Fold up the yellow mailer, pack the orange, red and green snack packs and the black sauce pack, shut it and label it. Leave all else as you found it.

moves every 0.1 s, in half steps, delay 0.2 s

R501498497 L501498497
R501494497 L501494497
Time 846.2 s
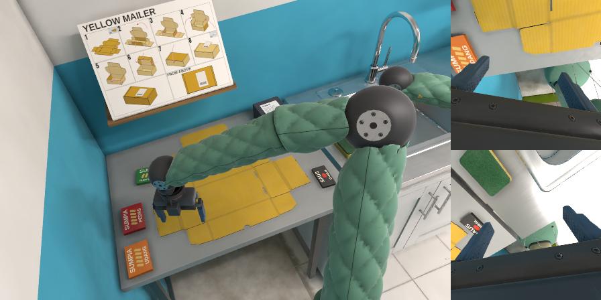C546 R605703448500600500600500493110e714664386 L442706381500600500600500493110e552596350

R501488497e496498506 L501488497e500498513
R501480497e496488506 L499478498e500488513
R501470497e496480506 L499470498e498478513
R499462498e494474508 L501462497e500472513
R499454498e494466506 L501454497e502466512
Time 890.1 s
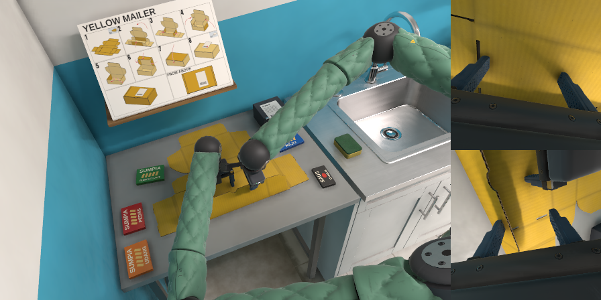C546 R492720428486591539468459586071e602628469 L463737429499600501594500533109e455695304

hold
hold
R516470480483500493500
R532444458466500486500
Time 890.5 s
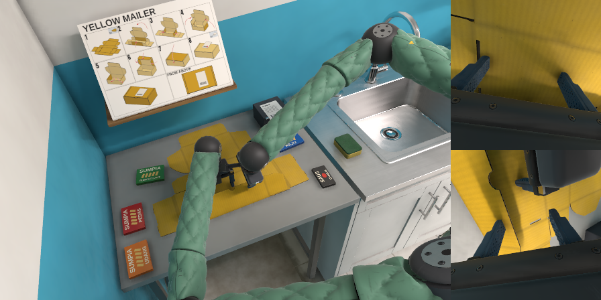C546 R490722431484589542469455584071e601628468 L463737429500600501594500533109e455695304

R557438445457500485500e542508530
R575454441458500487504
R578476444469500489500
R576490445480500492510
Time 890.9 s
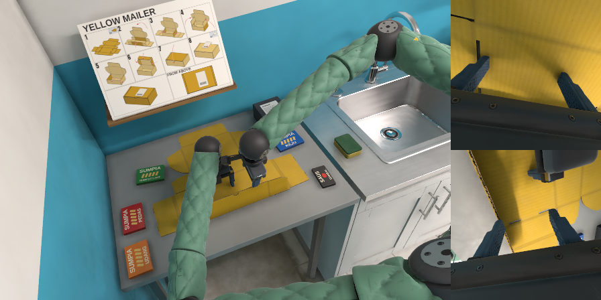C546 R494715426490595528467470589070e607628473 L463737429500600501594500533109e455695304

R577500440488500496500e522514514
R585502433490500495507e524512515
R590504434488500496500e529516518
R588504435488500496500
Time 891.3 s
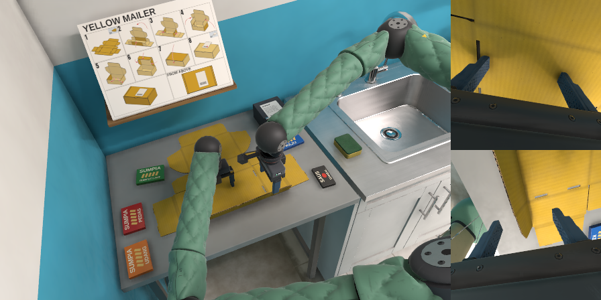C546 R511711413496600509466490593080e615631478 L463737429500600501594500533109e455695303

R571502449490500495500
R551500462492500496500
R529498480
R512498492497500499503
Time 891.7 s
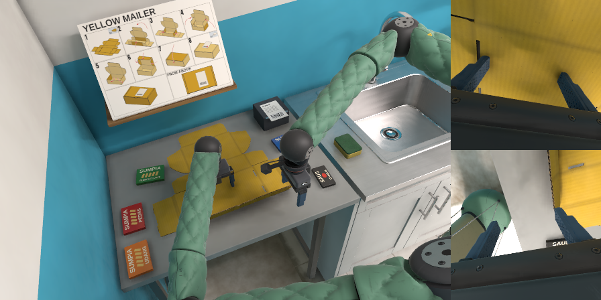C546 R528712401499600502465497594087e621632481 L463737429499600501594500533109e455695303

hold
hold
hold
hold
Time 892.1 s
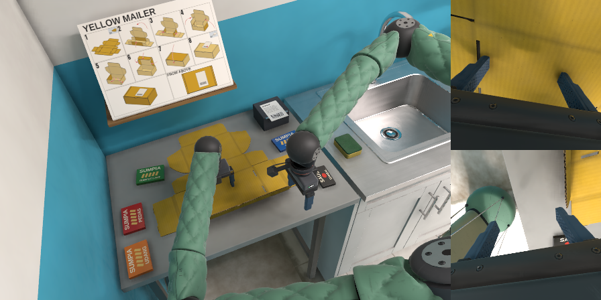C546 R531713399500600500465500594090e622633482 L463737429499600501594500533109e455695303

R502548499
R500590506e491558499
R492576539e506550504
R479528575e523520511
R471502590e527508512 Le502504512
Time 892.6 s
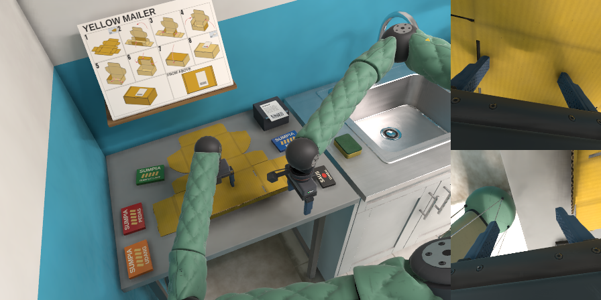C546 R531722399501600500465500594090e621639482 L463737429499600501594500533109e455695304

R461496585e513504506
R448498558
R435498526
R427496495
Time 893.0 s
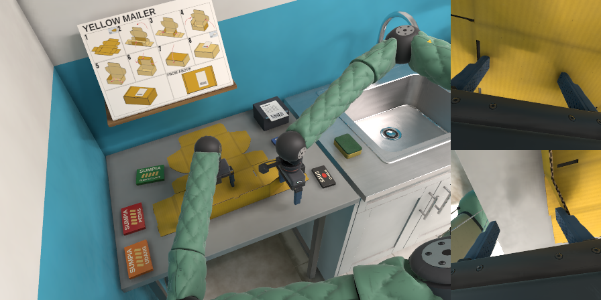C546 R526725413500600500465500594090e626640484 L463737429500600501594500533109e455694303

R430498473
R440498455e432510462
R452498446e437504462
R471496446e452506470
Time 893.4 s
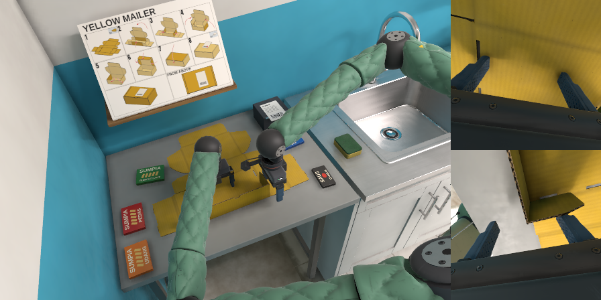C546 R511726416501600500466500594090e616642479 L463737429500600501594500533109e455694303

R484498453501500502479
R494496481
R494496508501500502462
R494496525
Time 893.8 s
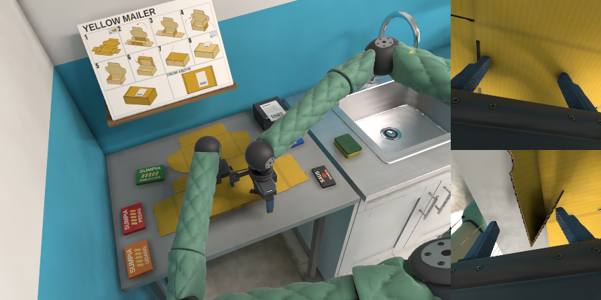C546 R503726406500600500466500594088e606642473 L463737429500600501594500533109e455694304

R494496525498498501479
R494496527
R493498530500500500490
R493500530502502499479
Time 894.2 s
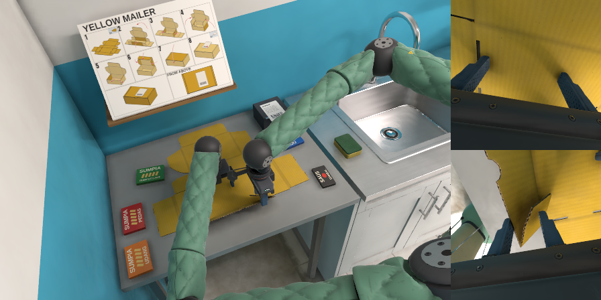C546 R502725408500600500466500594041e607643473 L463737429500600501594500533109e455694303

R494498525
R496500514
R501498504
R504498499
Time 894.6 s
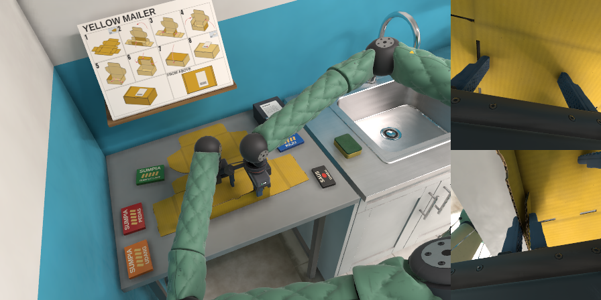C546 R499725415500600500466500594011e608643474 L463737429500600501594500533110e455694303

hold
hold
R501486504498498501520
R500470506498498501540e499490498
R501438504500500500540e497472499 Le504502511
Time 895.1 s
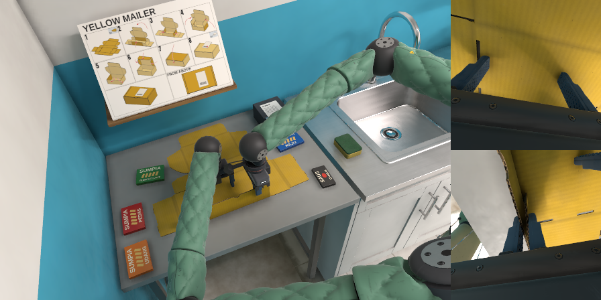C546 R499725415500600501466499594010e608643474 L463737429500600501594500533110e455694303

R503418503500504500538e497460497
R508440516500524500500
R512472536500546500500
R518494553500566500500
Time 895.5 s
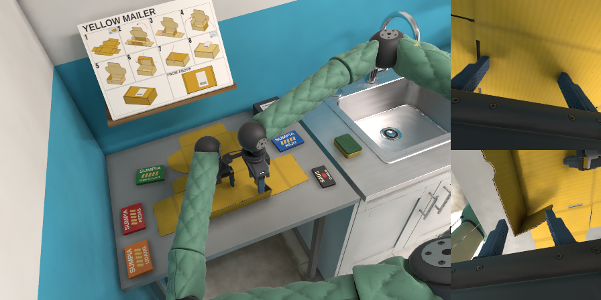C546 R499713417500600500467500595060e609637475 L463737429499600501594500533110e455694303

R518498561500574500500e527504516
R518498568500578500500e528498516
R520496571500580500500
R519498576501580502500
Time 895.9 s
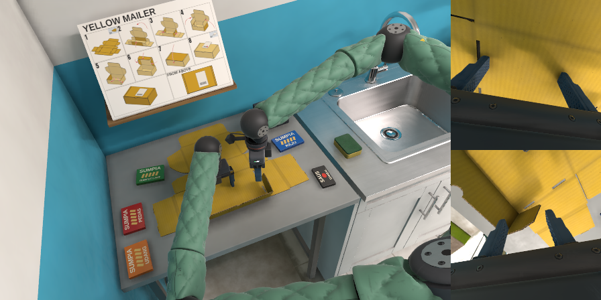C546 R502712428500600500513500599060e615635478 L463737429500600501594500533110e455694303

R517504583501578504505
R513526595503576508500e534520518
R505546604504570511510e528530516
R500566601501560510500e518546511
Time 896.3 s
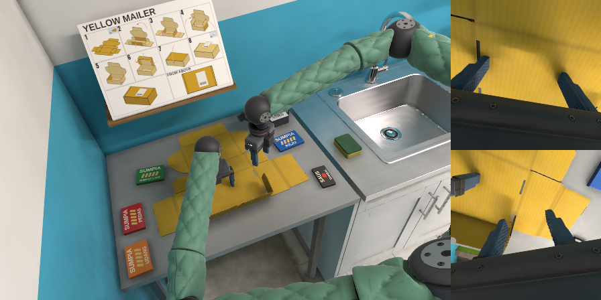C546 R505713444499600501565500576065e623634483 L463737429500600501594500533110e454695303

R498580587496550506500e508566506 Le506512511
R498576551487528498500e495570497
R501560521481510494500e485564492
R500534500486500496500
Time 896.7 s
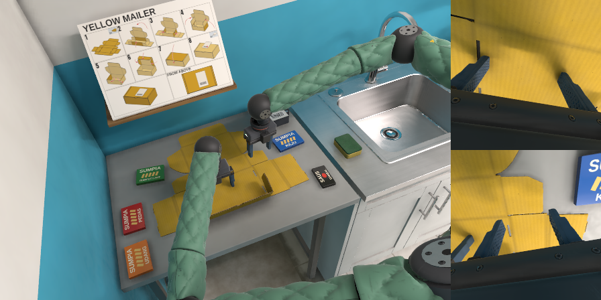C546 R504727463494600501590505544070e629642486 L463737429500600501594500533110e455694303

R502510499
R503496497500500500500
hold
hold
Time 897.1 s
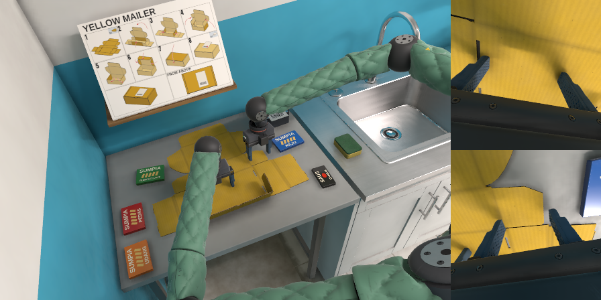C546 R504734465497600493590506543070e629649485 L463737429500600501594500533110e455695303

R502512499
R500526500
R497522497
R492506496503500501500
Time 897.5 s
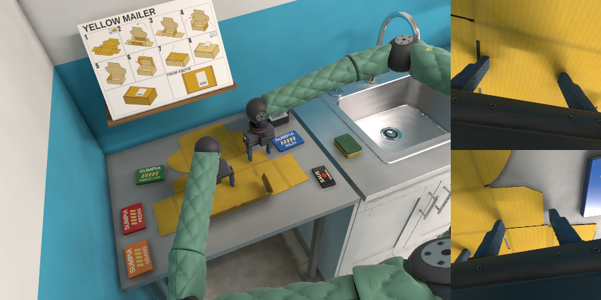C546 R504734464497600493590505543070e628649485 L463737429499600501594500533110e455695303

R490500495506500504500
R490498495510502505500
R492496496515502508500
R495494497518504511500
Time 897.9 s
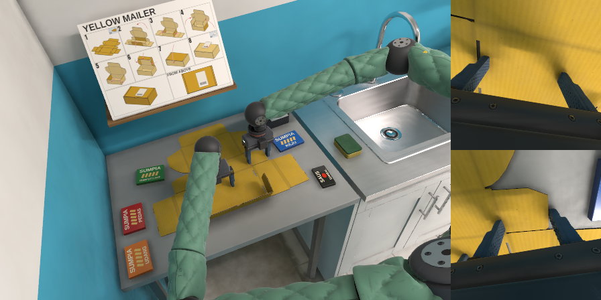C546 R503737464497600495590505542071e627651485 L463737429499600501594500533110e455695303

R495492497522504514500e491484497
R497492497524504515500e491480497
R496490501524514515500e490482495 Le506512513
R495488504516524516500e495494497
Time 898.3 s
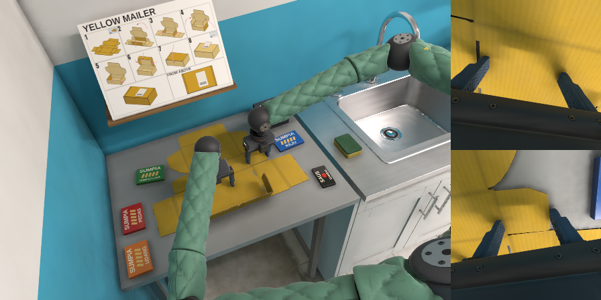C546 R502737464490599510591505540072e626647485 L463737429500600501594500533109e455695303

R492472503504520518500
R492460496492508522500
R482444491484500520500
R477444489480498517500
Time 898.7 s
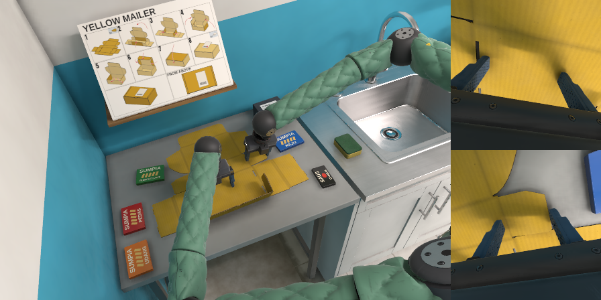C546 R501734465482596521595511529073e627643485 L463737429500600501594500533109e455695303

R480458490485498511500e503508501
hold
hold
hold
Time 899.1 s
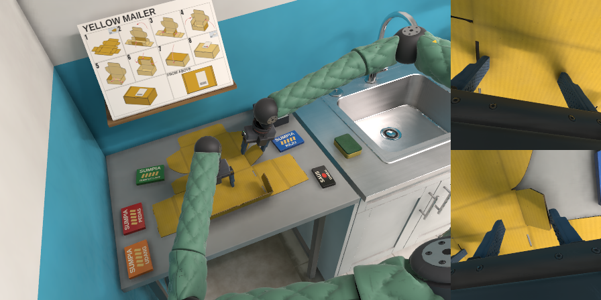C546 R498725463473596510593523529071e632643487 L463737429500600501594500533109e455695303

hold
R482480491491492505500
R463466483484486508500
R453470478485488511500
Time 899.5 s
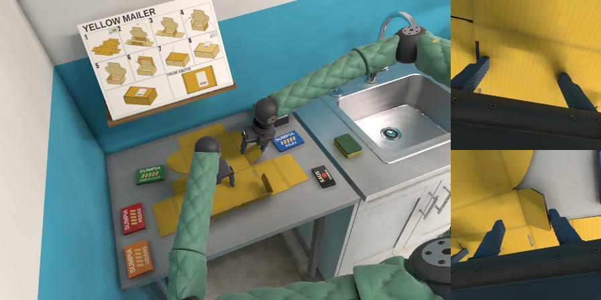C546 R497725463472596509593524529071e632643487 L463737429500600501594500533109e455695303

R448482477490494514500
R446492476492498515500e463528483
R446500478493500517500
R453510480493500517500
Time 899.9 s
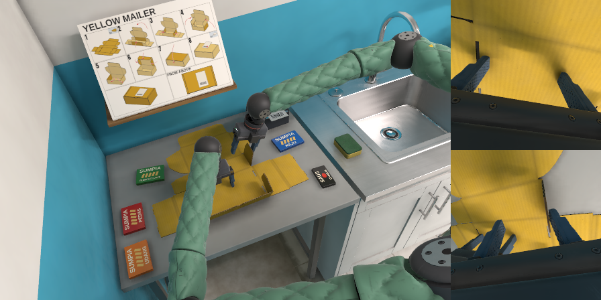C546 R487720459465594498588534533070e630647486 L463737429500600501594500533109e455695303

R461518484495500516500
R471524489497500516500
R475532489496502514500
R483534493497502509500e485540488
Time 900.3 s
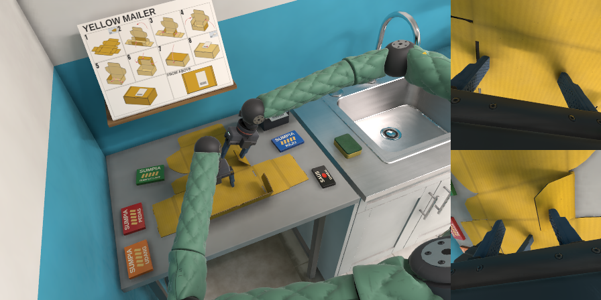C546 R477723455455589494584545531070e625653484 L463737429500600500594500533109e455695303

R490528495497500505500e484528489
R497514497
hold
hold
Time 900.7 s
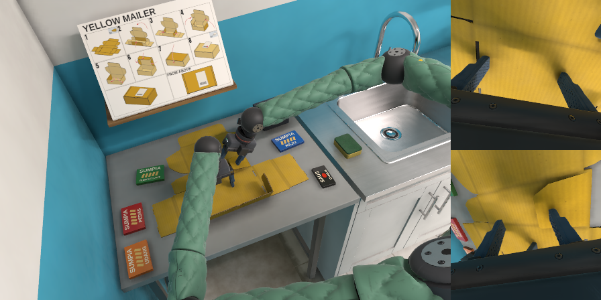C546 R474729454450586493582550530070e624659482 L463737429500600501594500533109e455695303

R502498499
R504494501501500497500
R520468508507500483500
R536440513514500466500 L501512497
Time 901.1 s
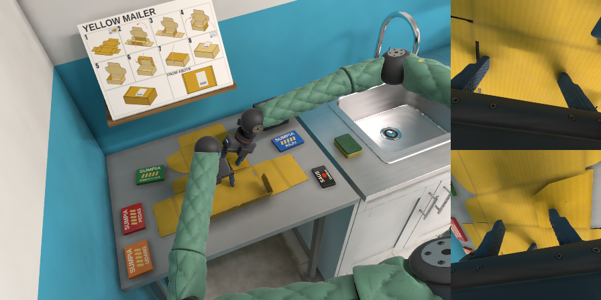C546 R473730454450586493582550530070e624659482 L463737429500600501594500533109e455695303

R544422511518500452500 L491484499
R541424497518500447516e431408464 L477454501498502507488e499496517
R528450463508500455500e427440459 L447436511503504503500e490472520
R519482430499498466529e431482458 L422442518506504500473
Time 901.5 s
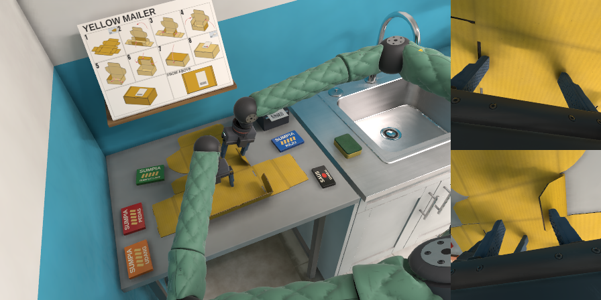C546 R480719456473596501591525533070e619647481 L461736429499600500595501533110e455695303

R513516411496498474500e435518458 L402458522509506497500
R508538411495500479500e437532458 L401478527511506496485
R506570424495500485500e445552461 L399498527506506494500
R504588448e458560470 L413518523497506492500
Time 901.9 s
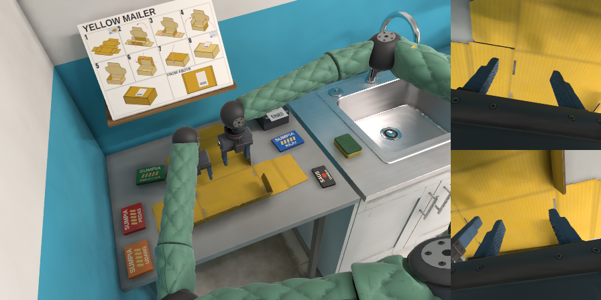C546 R483717443495600502594504534070e608638474 L444726433500600505596498529074e453689305

R504582473 L448536513487504492500
R504556492 L483538506483502493500
R506544498501500497500 L503528501487502498500
R504532499504500494500
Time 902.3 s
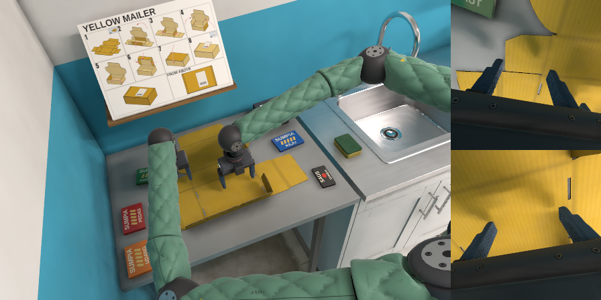C546 R483734433501600500594499534099e602647470 L429731437507600500596493526070e453688312

R503520495
R503520495501500496500
L500502500
hold
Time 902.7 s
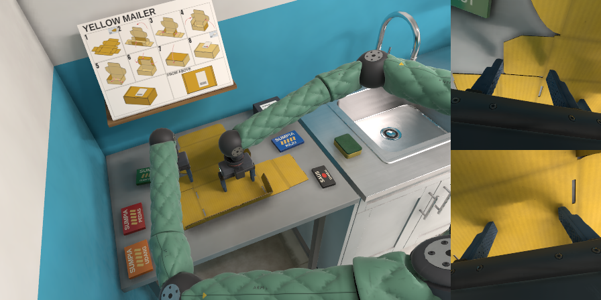C546 R483737434501600502594498534098e600650468 L430733437507600497596494526070e454689315

hold
hold
hold
L499498498
hold
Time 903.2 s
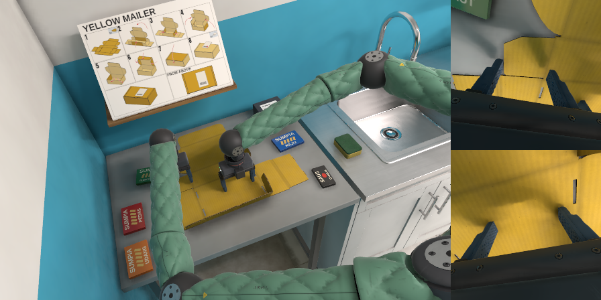C546 R483737434500600500594500534097e601650469 L429733437507600497596494526070e454689315

hold
hold
L499510496500498500500
L496522493
L501520496500498500500
